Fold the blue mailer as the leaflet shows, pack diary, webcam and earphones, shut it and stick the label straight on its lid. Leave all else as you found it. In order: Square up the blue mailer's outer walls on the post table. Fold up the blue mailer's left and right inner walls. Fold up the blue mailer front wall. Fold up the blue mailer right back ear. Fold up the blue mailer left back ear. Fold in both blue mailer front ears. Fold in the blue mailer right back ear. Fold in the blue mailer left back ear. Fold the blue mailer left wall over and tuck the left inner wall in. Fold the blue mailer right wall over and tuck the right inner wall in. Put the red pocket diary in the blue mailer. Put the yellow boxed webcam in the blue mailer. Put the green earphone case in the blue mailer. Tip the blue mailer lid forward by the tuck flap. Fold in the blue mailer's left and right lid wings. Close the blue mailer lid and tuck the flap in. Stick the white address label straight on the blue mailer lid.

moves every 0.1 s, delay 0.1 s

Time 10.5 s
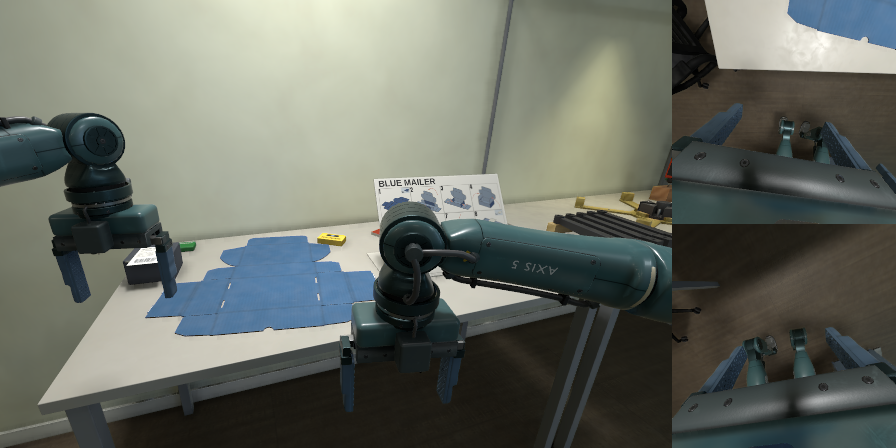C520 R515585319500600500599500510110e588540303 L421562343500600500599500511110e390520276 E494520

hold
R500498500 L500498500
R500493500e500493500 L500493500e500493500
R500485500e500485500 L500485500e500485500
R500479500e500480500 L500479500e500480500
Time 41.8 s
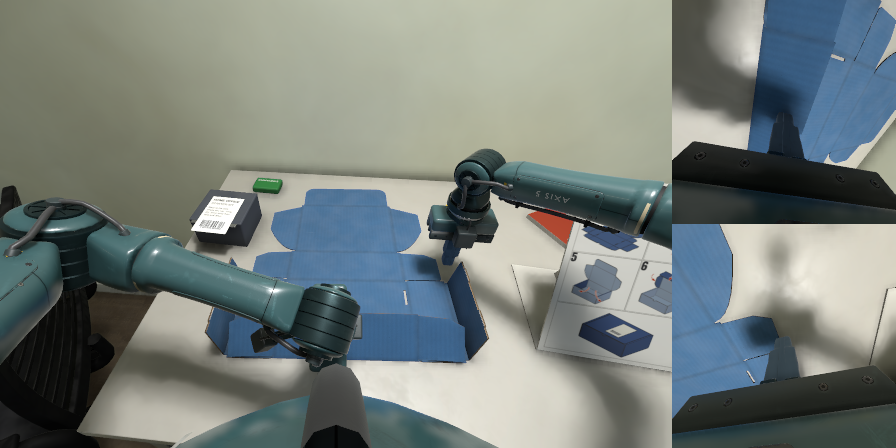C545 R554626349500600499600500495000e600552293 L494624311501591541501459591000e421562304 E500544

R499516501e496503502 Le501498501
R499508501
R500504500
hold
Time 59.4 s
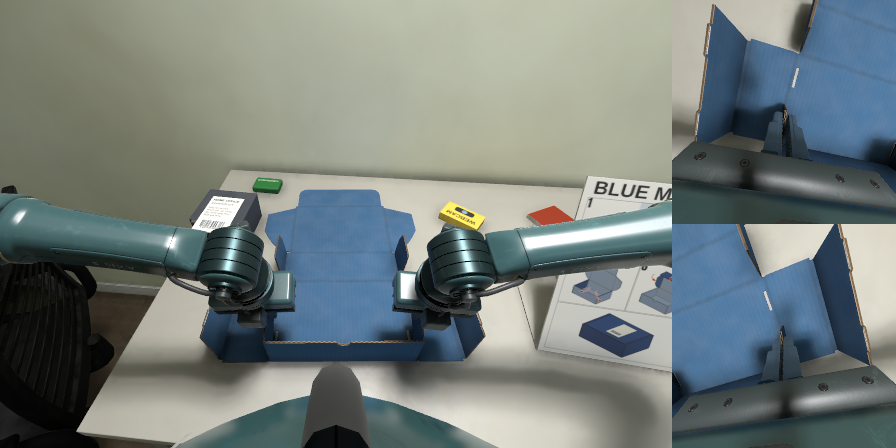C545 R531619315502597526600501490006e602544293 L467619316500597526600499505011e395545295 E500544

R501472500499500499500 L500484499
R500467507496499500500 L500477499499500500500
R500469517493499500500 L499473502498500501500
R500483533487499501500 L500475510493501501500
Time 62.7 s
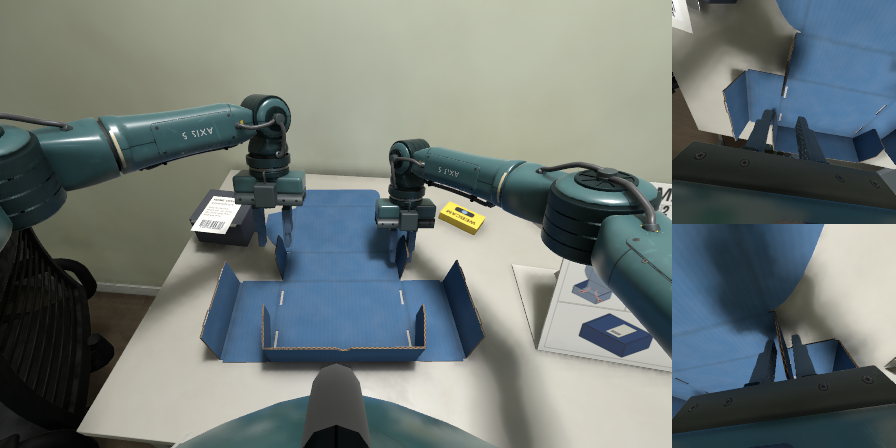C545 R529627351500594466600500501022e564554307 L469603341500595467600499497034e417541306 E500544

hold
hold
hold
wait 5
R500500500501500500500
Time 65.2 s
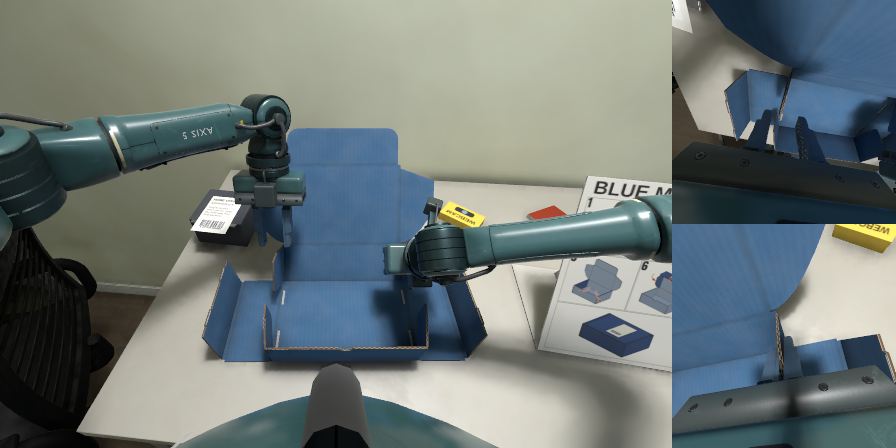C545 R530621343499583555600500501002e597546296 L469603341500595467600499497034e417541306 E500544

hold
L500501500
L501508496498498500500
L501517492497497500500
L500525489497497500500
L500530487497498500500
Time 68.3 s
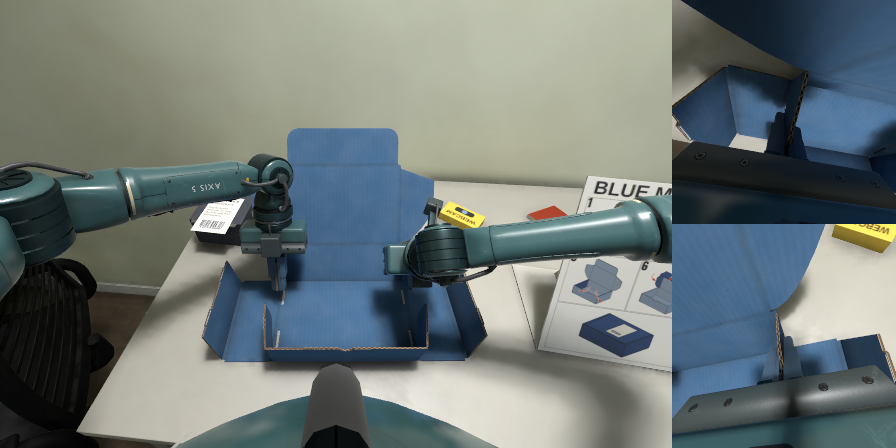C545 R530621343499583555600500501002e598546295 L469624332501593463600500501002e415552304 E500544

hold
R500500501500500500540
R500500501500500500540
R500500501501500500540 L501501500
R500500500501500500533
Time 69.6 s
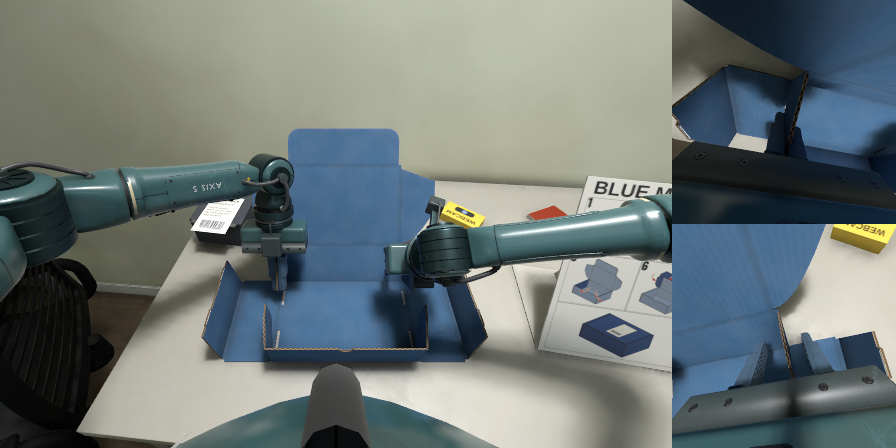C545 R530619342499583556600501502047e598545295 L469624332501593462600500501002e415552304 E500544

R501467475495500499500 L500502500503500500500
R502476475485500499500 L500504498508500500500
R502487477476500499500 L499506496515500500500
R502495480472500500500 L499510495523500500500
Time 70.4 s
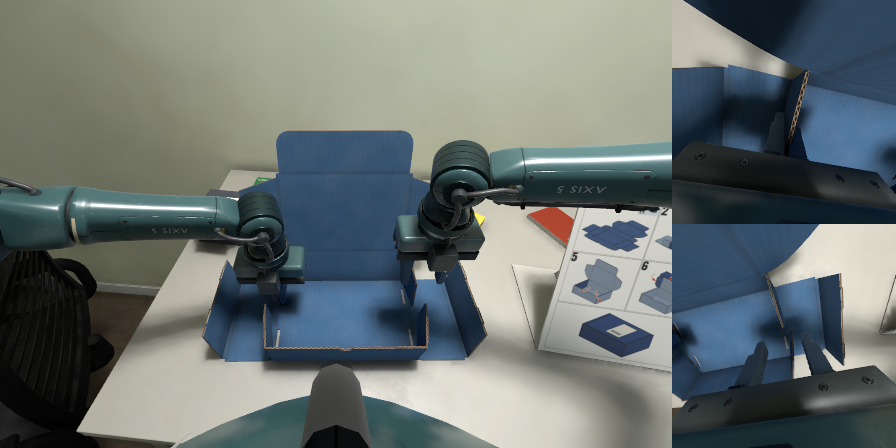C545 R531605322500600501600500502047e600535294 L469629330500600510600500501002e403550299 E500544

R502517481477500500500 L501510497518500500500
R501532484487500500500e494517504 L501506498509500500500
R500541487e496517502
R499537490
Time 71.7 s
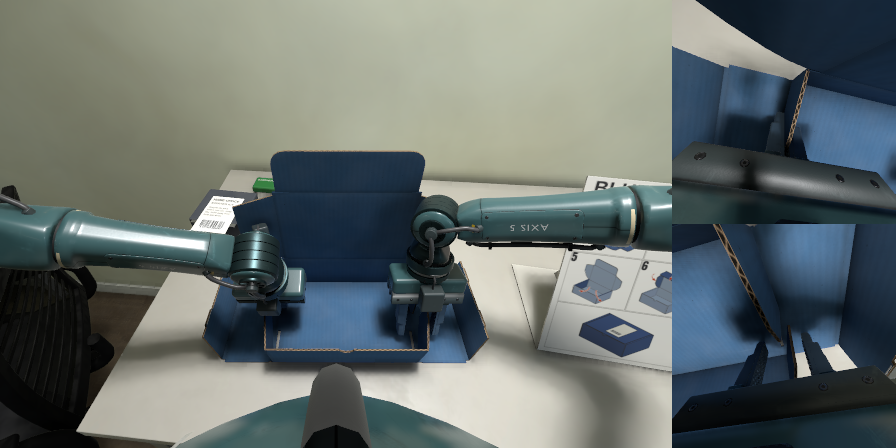C545 R531627311500597474600500502047e595547297 L469631329500596529600500501002e401552298 E500544

R497500498500500500460
R499500499500500500464
hold
hold
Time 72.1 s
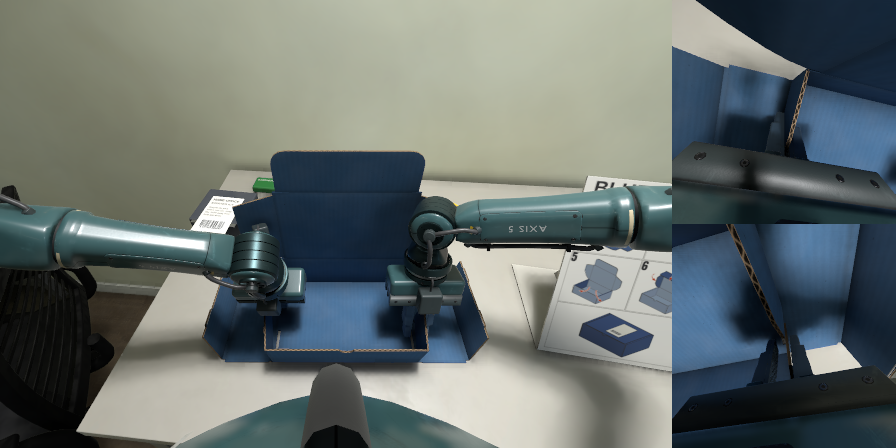C545 R530627311500597474600500502018e595547297 L469631329500596529600500501002e401552298 E500544

hold
hold
R500502501496500500500
R500503502491500500500
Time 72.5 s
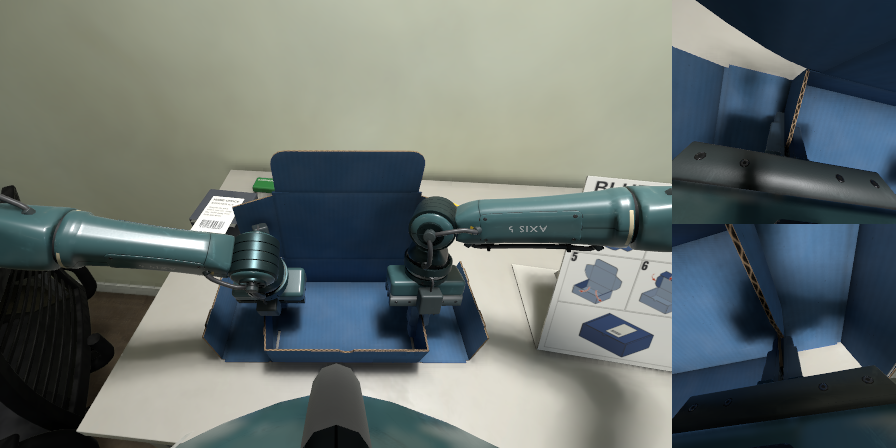C545 R530627311500596474600500502002e595547297 L469631329500596529600500501002e401552298 E500544

R500504502490500500507
R499505501491500500500
R499507501
R500509501
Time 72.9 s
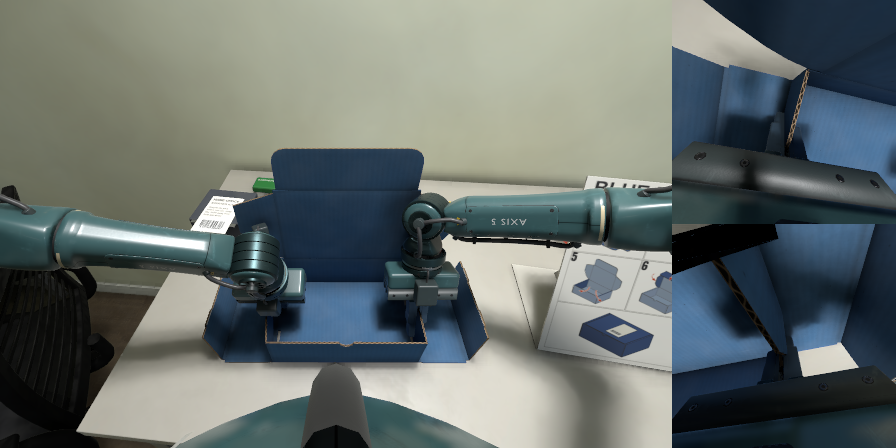C545 R530629311500592460600500502003e591550299 L469631329500596529600500501002e401552298 E500544

R500512500501501500507
R500512499
R500511498
R500510497498500500500
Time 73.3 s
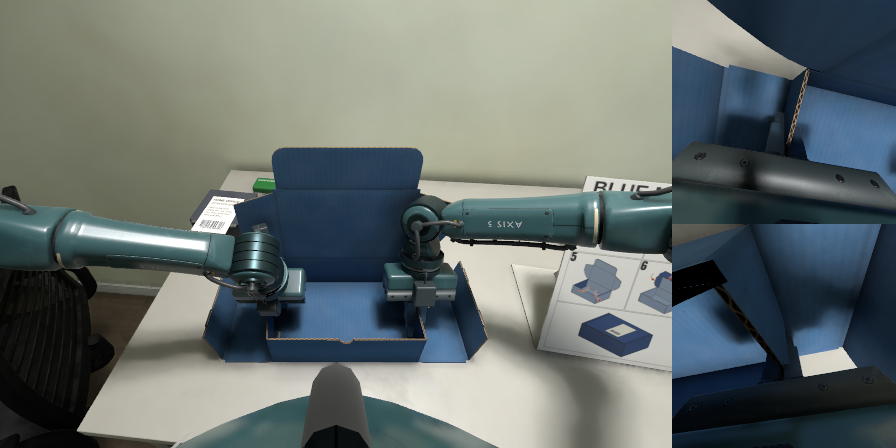C545 R530631312500592462600500502003e591551299 L469631329500596529600500501002e401552298 E500544

R500509497
hold
L500504500502500500540
L500503500502500500540
L499500500502500500540
L499493497502500500540
L500482494502500500540
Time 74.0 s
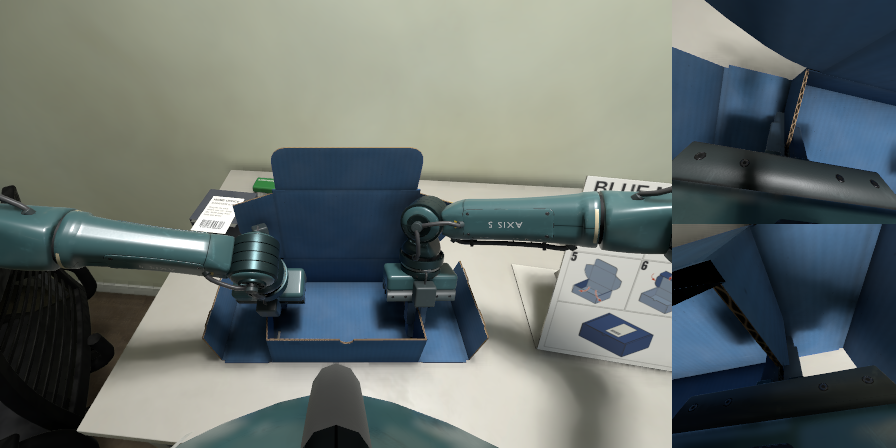C545 R530631312501593462600500502003e591551299 L469631328500596529600500501002e401552298 E500544

L501465491502500499540
R501509497497501498507 L501453488502501497540
R502508497497501499500 L493457485497501497540
L486464485492501495540
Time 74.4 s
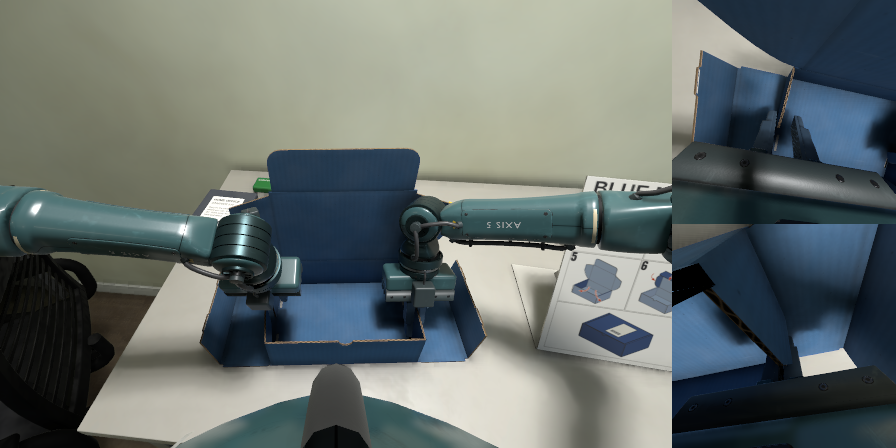C545 R530631312501593463600500502003e590551299 L469618324500595531600500501022e397546297 E500544

L476477486486501493540
L469488488481502490540
L473494492483502490540
L481496495488501493540
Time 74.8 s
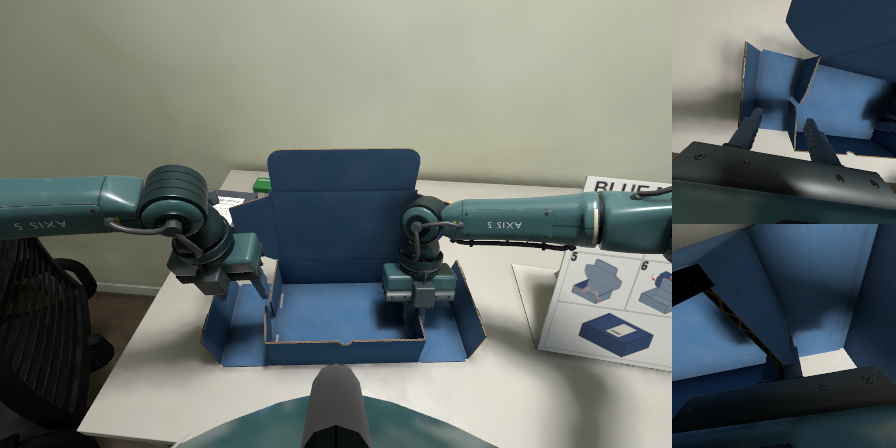C545 R530631312501593463600500502003e591551299 L458606317513599509599487501063e384540286 E500544

L491498497493501497540
L497500499497500499534
hold
R502508497
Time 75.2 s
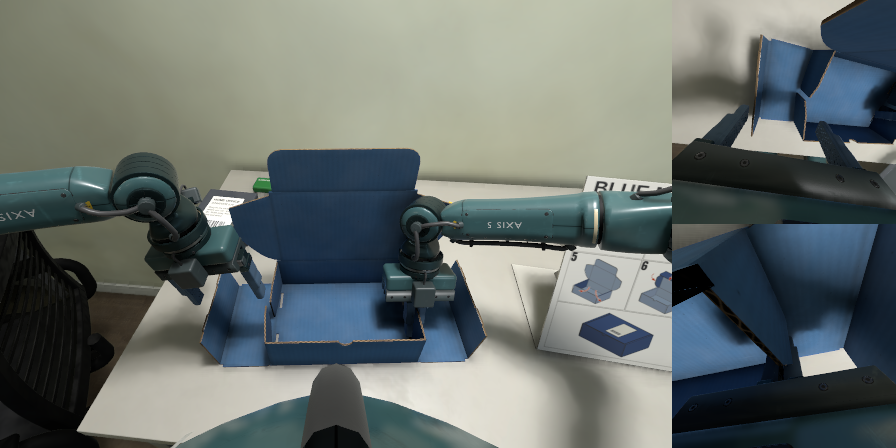C545 R530631312501593463600500502003e591551299 L454605316518598500598482501099e379540280 E500544

hold
hold
L500502502
L500502502500500501500
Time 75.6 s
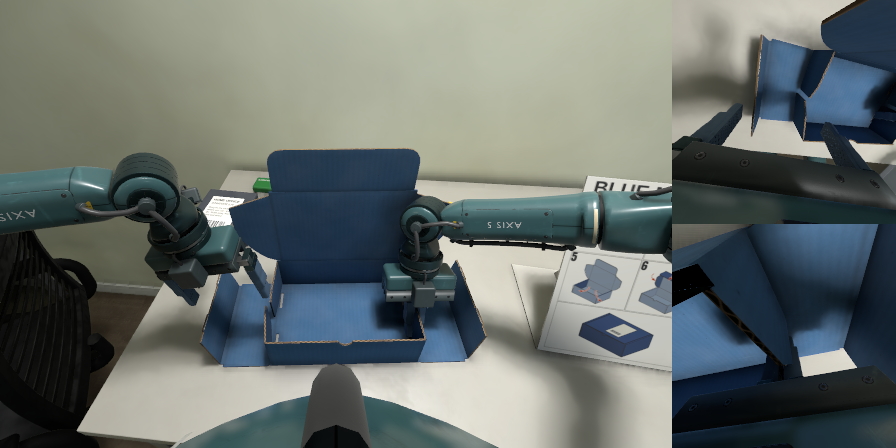C545 R530631312501593463600500502003e591551299 L454605316518598500598482501110e379540280 E500544

hold
hold
L500509499
L501519498500500501500e503505503
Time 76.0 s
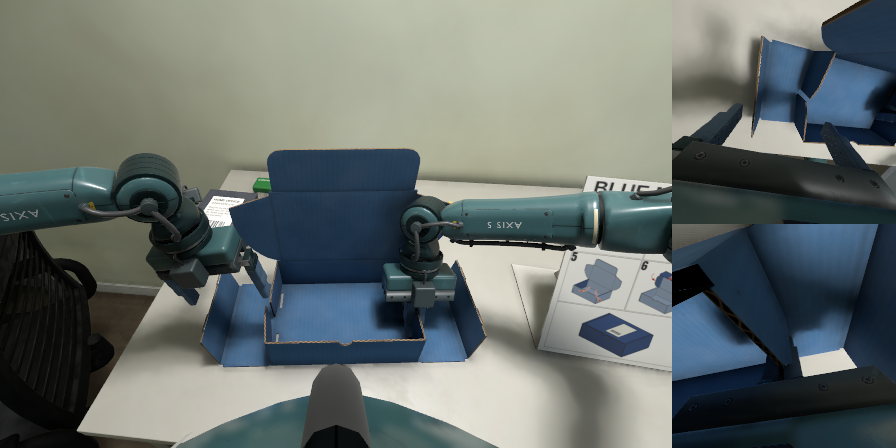C545 R530631312501593463600500502003e591551299 L454606316517598500598483501110e379540281 E500544

L505529498500500504500e510508511
L509536500500500507500e518511519
L508540500500500507500
L504539501500500506500
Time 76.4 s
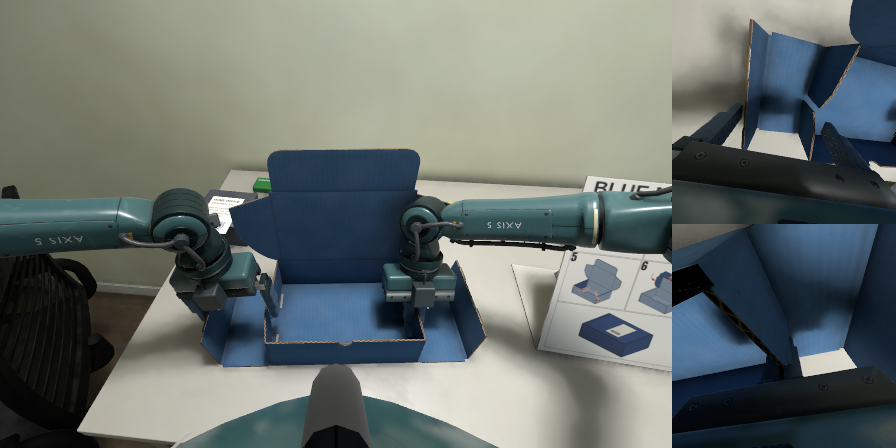C545 R530631312501593463600500502003e591551299 L457620315510599500599490501110e383544285 E500544

L502531501
L502521501500500501500
L502513500
L501508500
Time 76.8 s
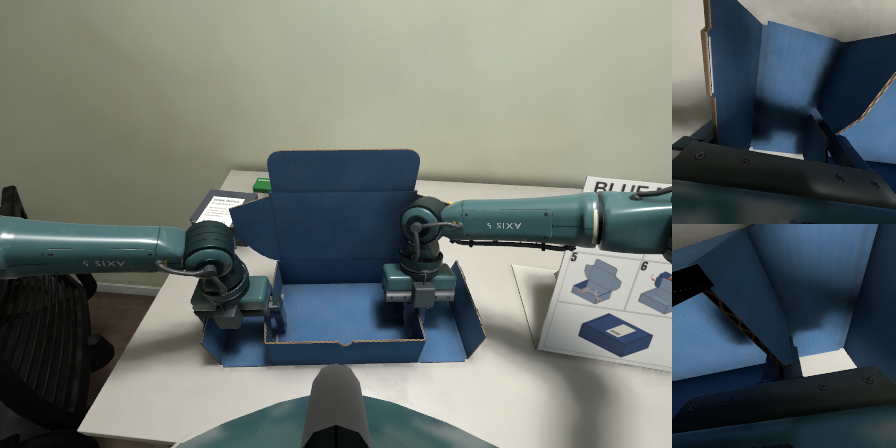C545 R530631312501593463600500502003e591551299 L457632315506600500600494501110e388550289 E500544

hold
hold
hold
L504502501
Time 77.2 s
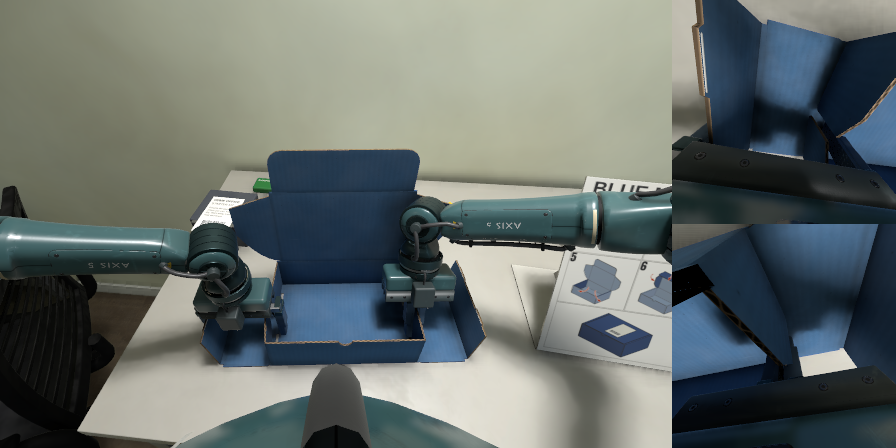C545 R530631312501593463600500502003e590551299 L457632315504600500600496501110e389551290 E500544

L507500501500499498500
L511500501
L511500501
L508498501
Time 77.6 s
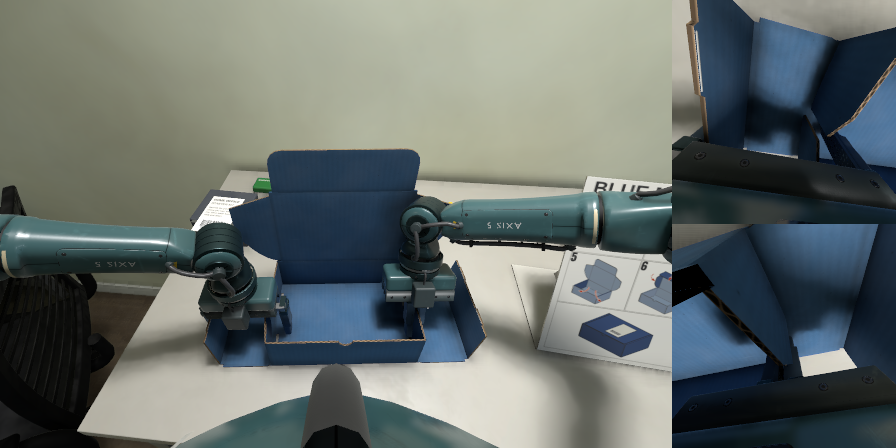C545 R530631312501593463600500502003e591551299 L460632315504600500600496502110e391551291 E500544

L506495501500500497500
L506490501500501495500
L506486501500501493500
L507482501500501492500
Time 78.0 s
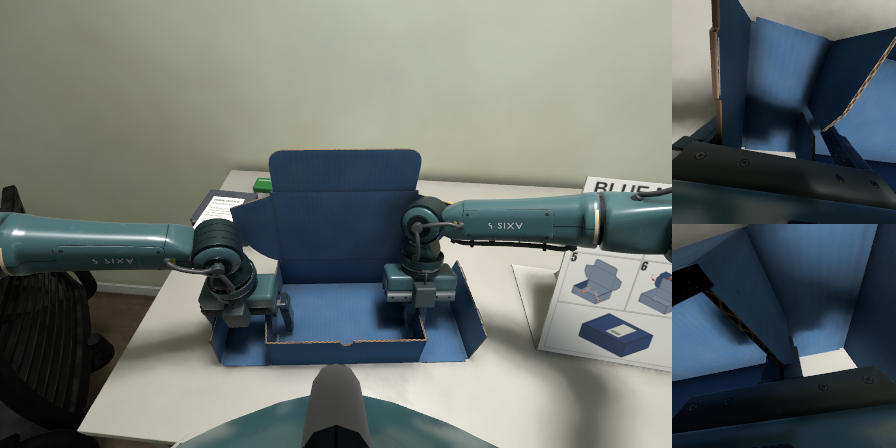C545 R530631312500593462600500502003e591551299 L461630315507600500600493502110e391551291 E500544

L509479501500501491500
L511478501500500490500
L513478501500500490500
R500509497497500499507 L515481501501501490500
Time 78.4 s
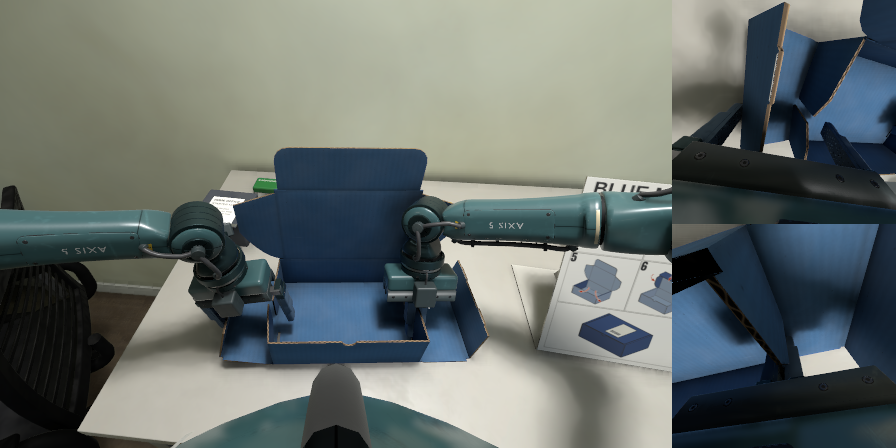C545 R530631312500593462600501502004e591551299 L462623315517599500598483503110e386548288 E500544

L517485500501501489500
L517488500500501489500
R500509497497501501500 L519490500500501489500
L521491500500501487500
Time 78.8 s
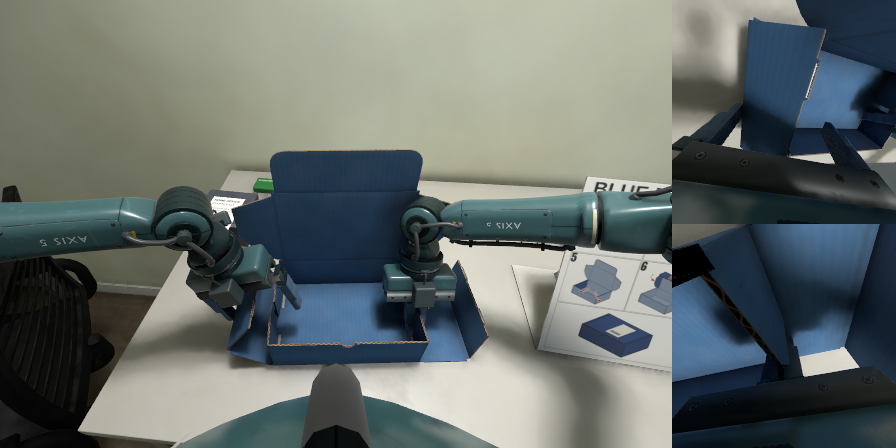C544 R531631312501593462600499502003e591551300 L467614316529596501596471502110e384547286 E500544

L522492500500501486500e496502496
R500508497 L522494500500501486500
L521497500499501486500
L520500500499501486500
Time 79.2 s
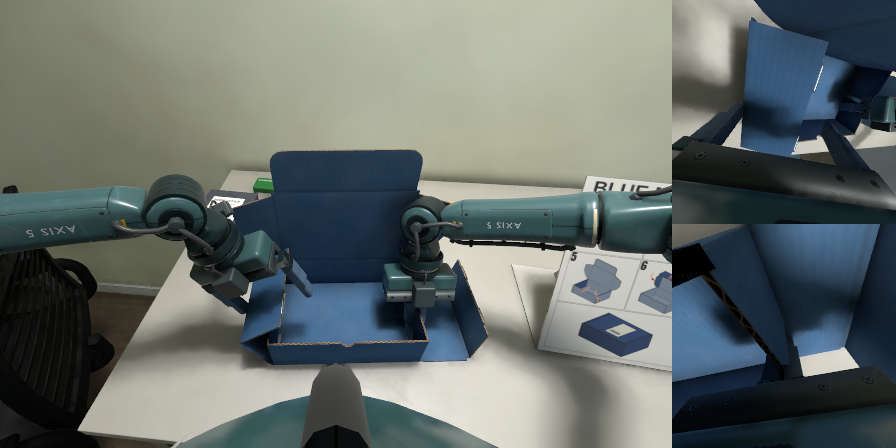C544 R530631313501593463600499502003e591551300 L473607316541591502591459502110e383545285 E500544

L518503500500501487500
L513506499
hold
hold
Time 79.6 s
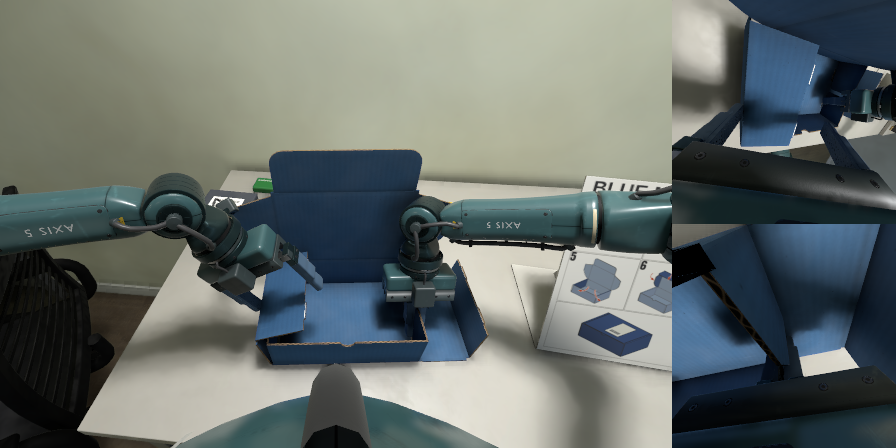C544 R530631313501593463600499502003e590551300 L477605316549587502587451502109e382546285 E500544

hold
L501506499
L497502499499500498500
L492503499499500501500
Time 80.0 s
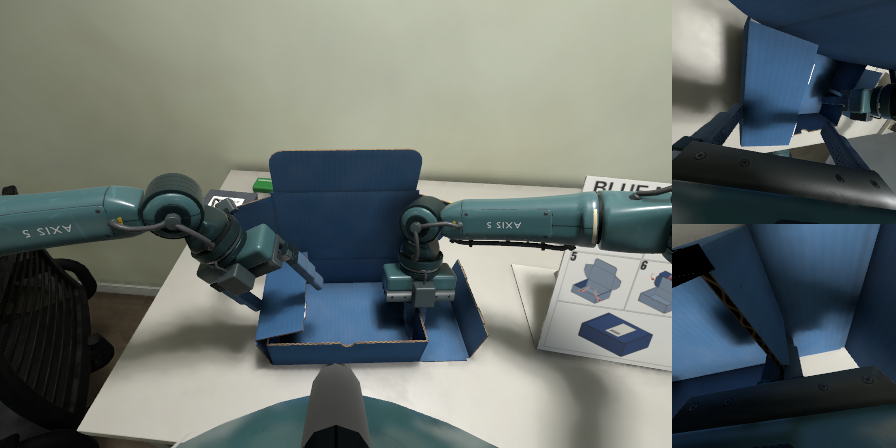C544 R530631313501593463600499502003e590551300 L477605316550587502586450502110e382546284 E500544

L486506499499501505500
L481510500500500508500
L479513501500500509500
L477516501500500511500
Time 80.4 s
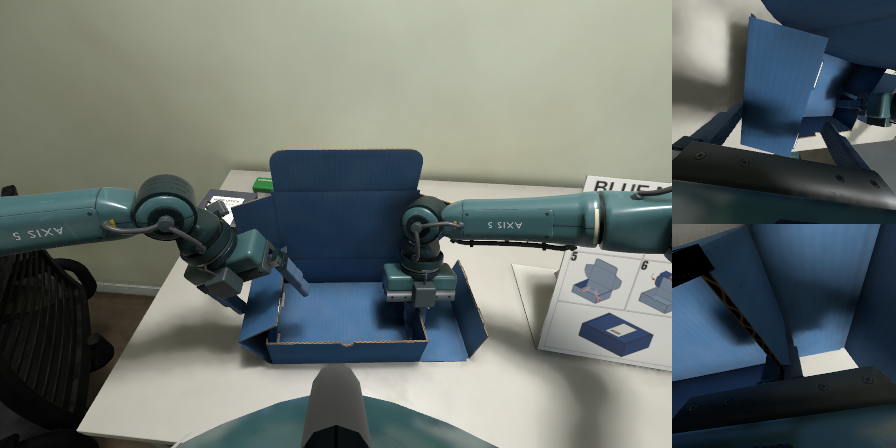C545 R530631312501593463600500502003e591551299 L470608315541591501591459502110e381546282 E500544

L476520501500500512500
L481523501499500510500
L489523501499500508500
L499518500500500506500e508501509
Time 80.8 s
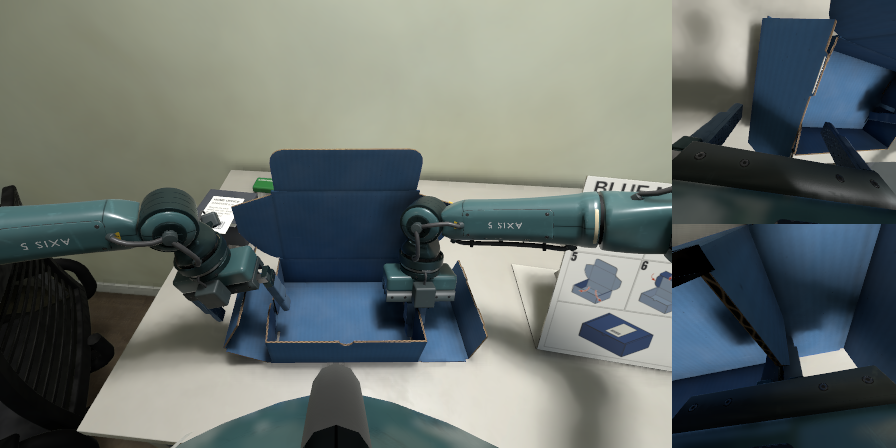C545 R530631312501593463600500502003e591551299 L461617315527596500596473502110e381546282 E500544

L507510501
L513498501500500497500
L516489500500500493500
L517485501500500492500
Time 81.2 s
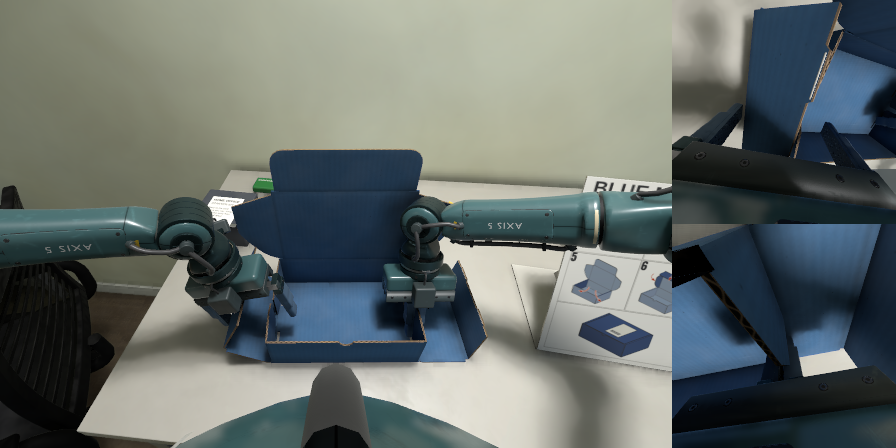C545 R530631312501593463600500502003e591551299 L465619315526596500596474502110e384547285 E500544

L517484501500500491500
L516486501500500490500
L514488501500500490500
L513489501500500491500
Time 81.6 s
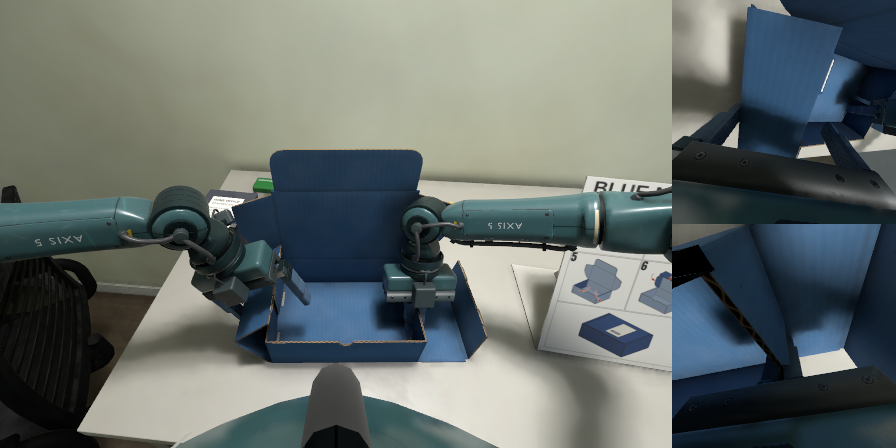C545 R530631312501593463600500502003e591551299 L471612315539592501592461502110e383547285 E500544

L513491501500500491500
L513493501500500491500
L512494501500500493500
L508497501500500496500
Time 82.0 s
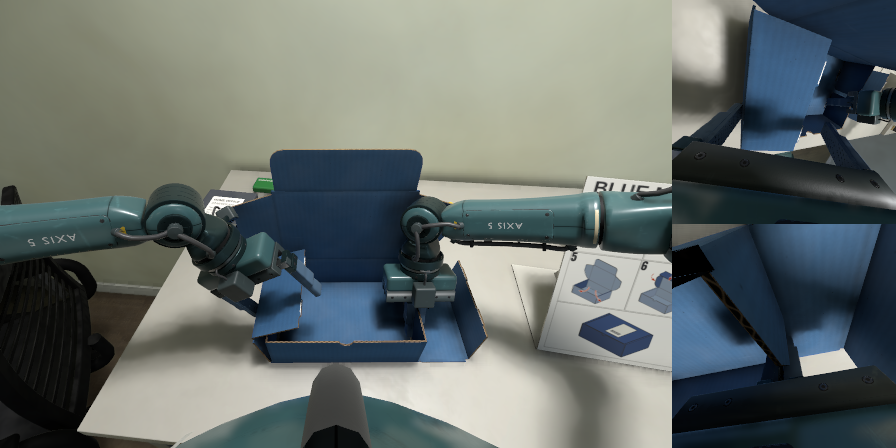C545 R530631312501593463600500502003e591551299 L477608316551586501586449502110e382548283 E500544

hold
hold
hold
L498502501500500500460
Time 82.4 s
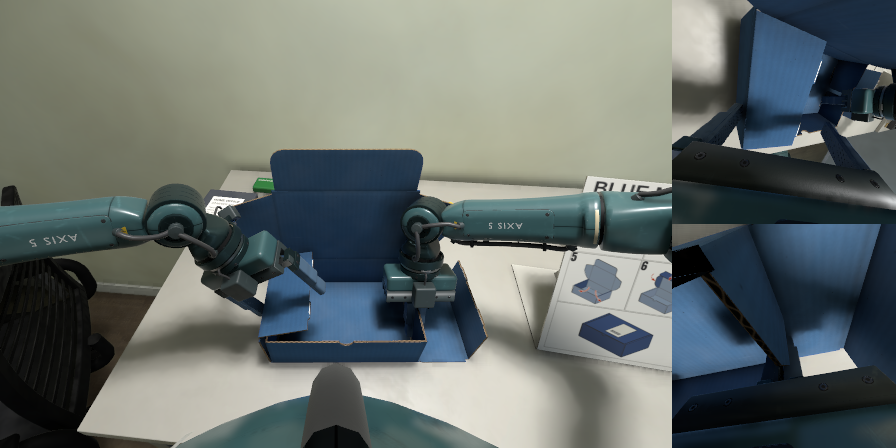C545 R530631312500593463600500502003e591551299 L478607316553585501585447502110e382549283 E500544

L496503501500500500460
L494504500500500499460
L494504500500500499460
L494505501499500500460
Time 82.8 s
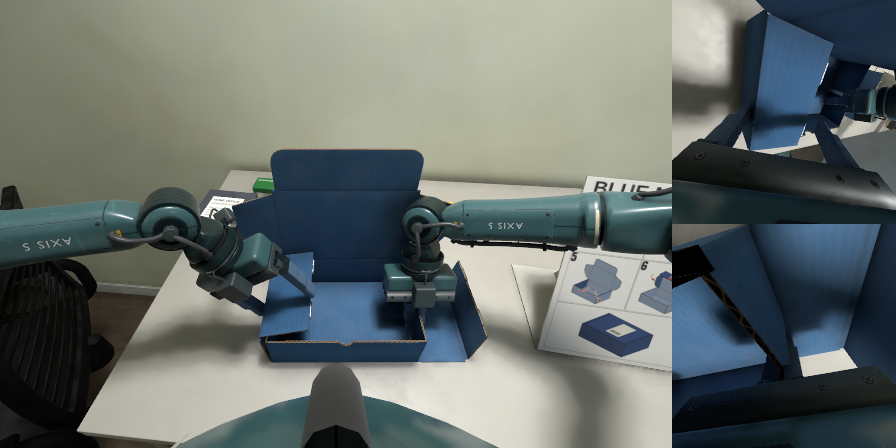C545 R530631312500593463600500502003e591551299 L476609315553585502585447502086e381549282 E500544

L494505501499500500463
L494505501
L494505501500500501500
L495506501500500506500
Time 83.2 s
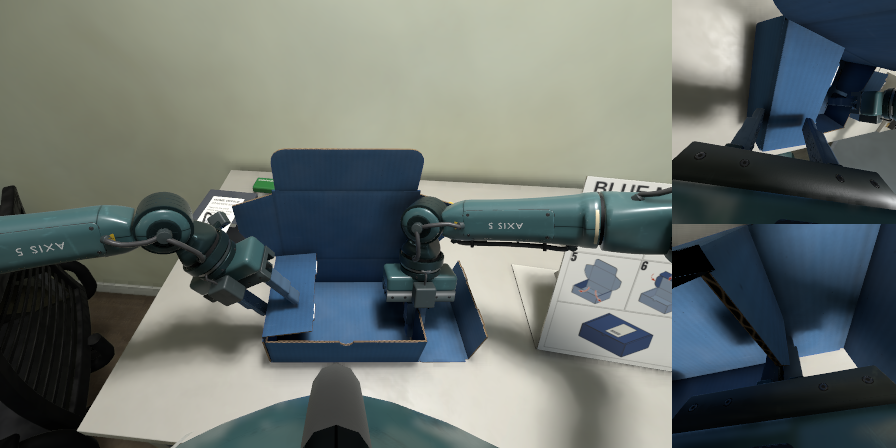C545 R530631312500593463600500502003e591551299 L473611315553585501585447502050e379550280 E500544

L497507501500500512500
L499507501498500516500
L500508501495501519500
L501510501492501519500e531490530
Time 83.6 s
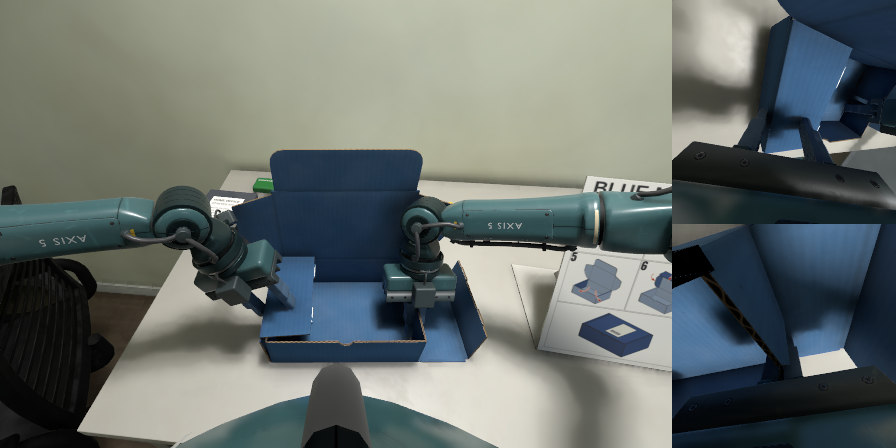C545 R530631312501593463600500502003e591551299 L472613315536593499593464502045e383548285 E500544

L501511501490501518500e533492528
L500510502491501515500e528498521
L500508501493501510500
L500505501496501505500
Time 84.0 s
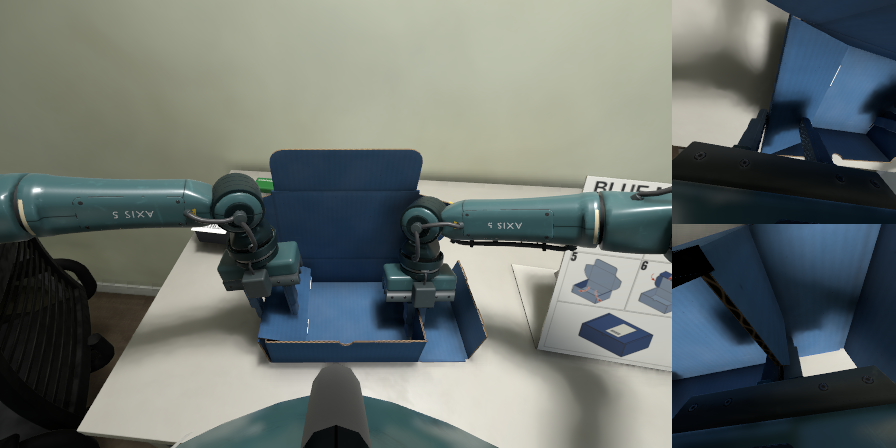C545 R530631312501593463600500502003e591551299 L472617316512598485599489504045e396545296 E500544

hold
hold
L500506501496501502500
L500510501492501505500
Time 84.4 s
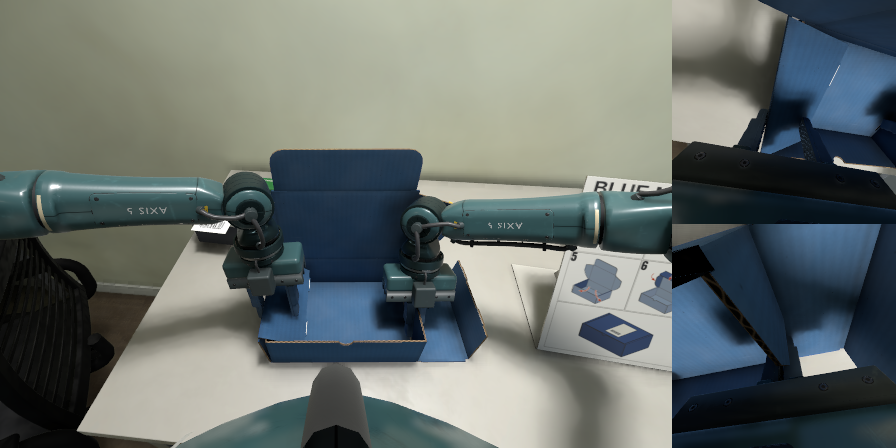C545 R530631312501593463600500502003e591551299 L472617316509598482600492503045e399545298 E500544

L500513500490501506500
L500513500489501505500
L499513501489501503500
L499512501491501501500
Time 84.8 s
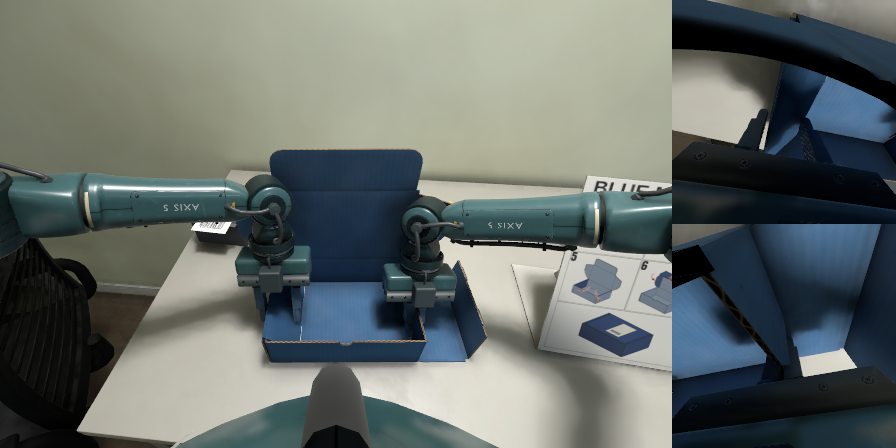C545 R530631312501593463600500502003e591551299 L473622315502595469600499502045e406549301 E500544

L500508501495500500500
hold
hold
hold
L497502501500500500469
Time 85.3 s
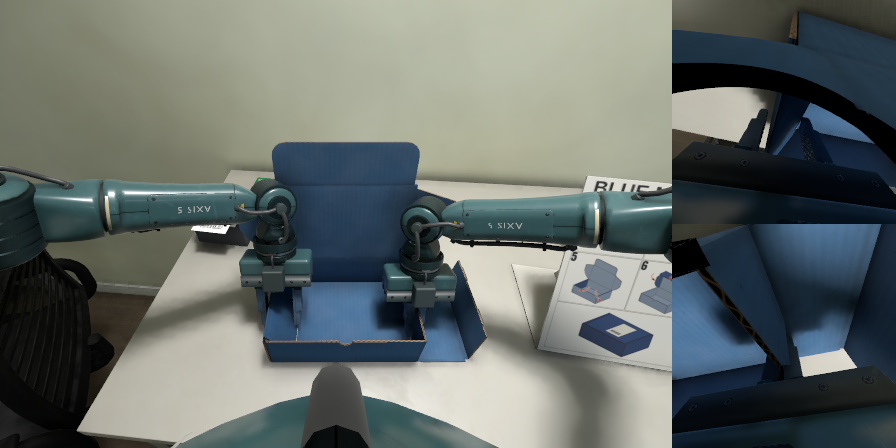C545 R530631312500593463600500502003e591551299 L473625315501592461600500502045e409551302 E500544

L494504501
L493505500
L491505500
L491506500
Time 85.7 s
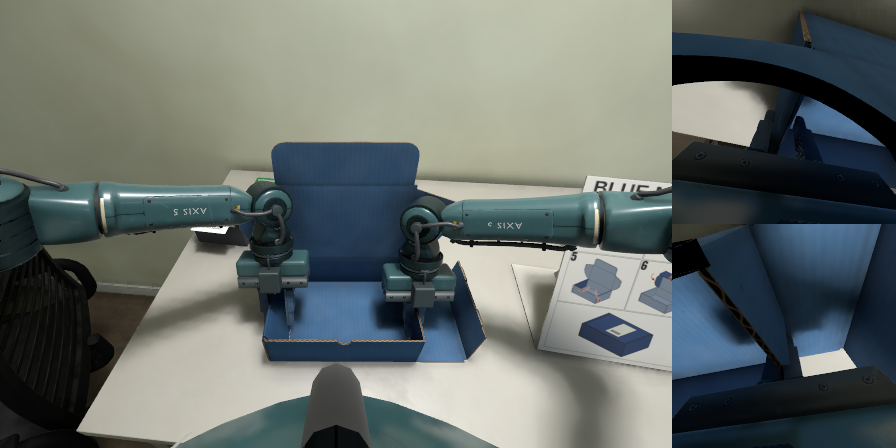C545 R530631312500593463600500501003e591551299 L471626316502592461600499502028e408552302 E500544

L493507500
L494508500
L494509500
L494509500
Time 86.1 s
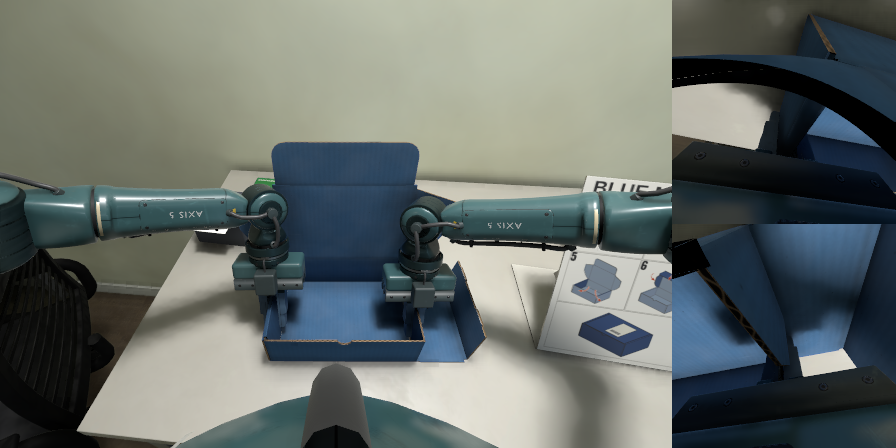C545 R530631312500593463600500501003e590551299 L469627316502592461600498502015e407552301 E500544

L494508500498500502500
hold
hold
hold
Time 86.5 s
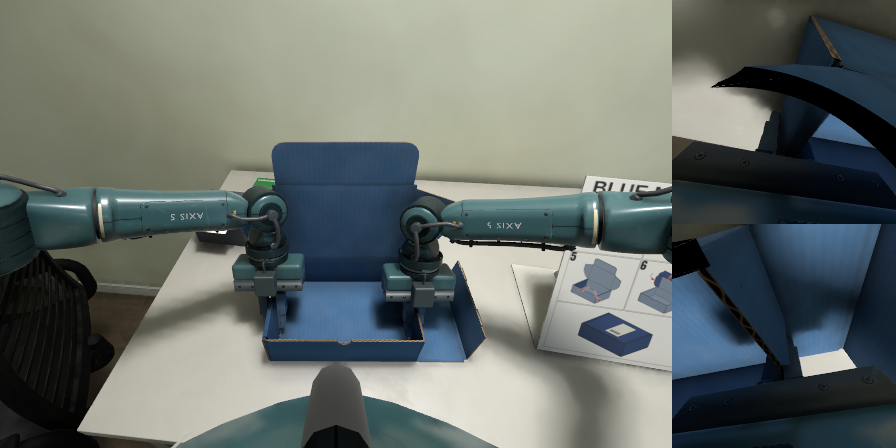C544 R530631313500593463600500501003e590551300 L469628316501592461600499501015e407553301 E500544

L495506500498499501485
L495505500
hold
L495507499
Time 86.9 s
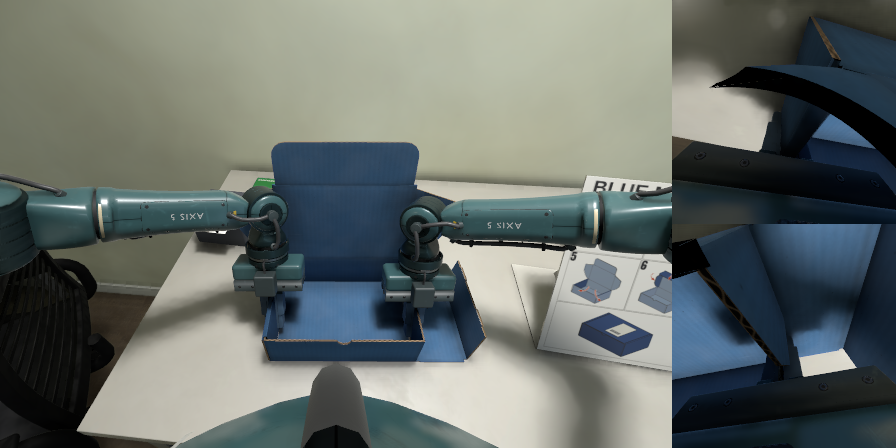C545 R529631312500593463600500501003e590551299 L469628316501592461600499501009e407553301 E500544

L495511499496499500500
L495515499495499500500
L495518499
L495520499494499500500
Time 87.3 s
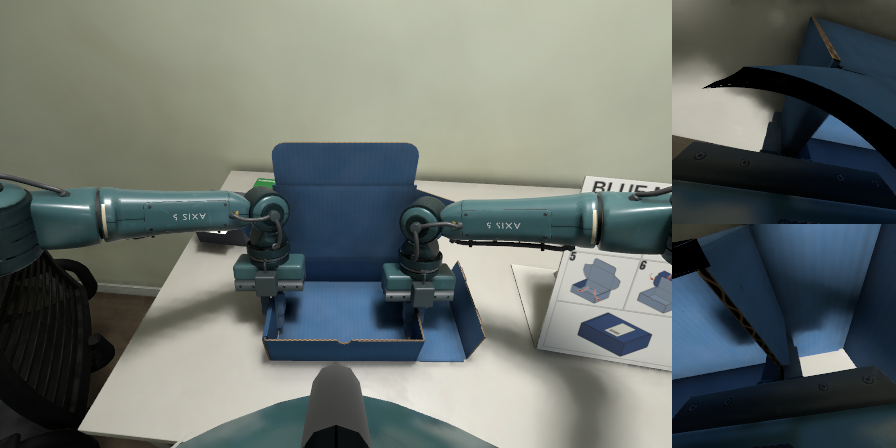C544 R530631313500593463600500501003e590551300 L469628316500592461600500501009e407553302 E500544

hold
hold
hold
L495520499494499500510
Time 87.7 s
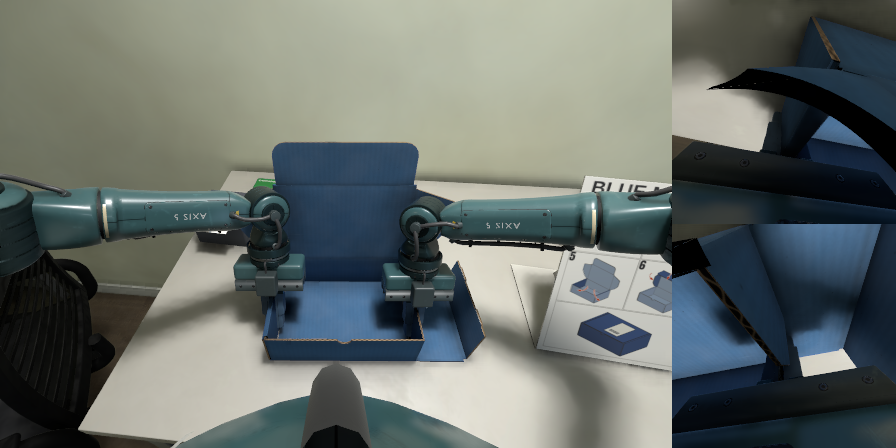C544 R530631313500593463600500501003e590551300 L469628317500592461600500501009e407553302 E500544

L495520499494499500505
hold
hold
hold
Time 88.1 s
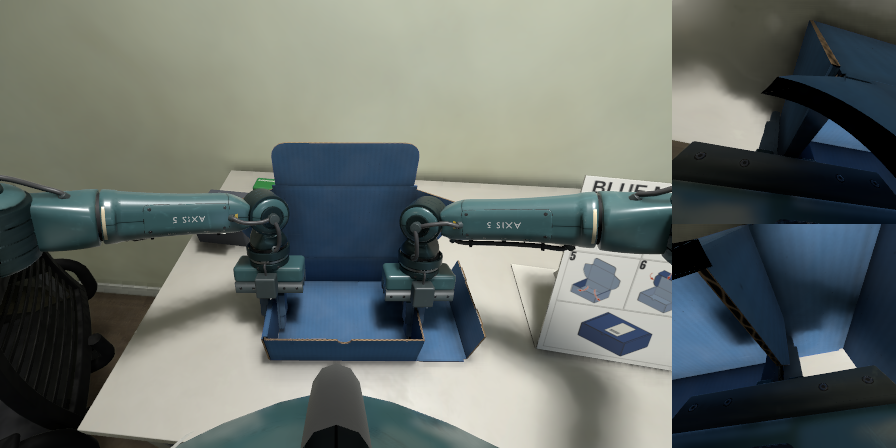C544 R530631313500593463600500501003e590551300 L469630317501593463600499501014e407554302 E500544

hold
hold
L495514497
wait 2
R500501502500500500500
hold
R500502502
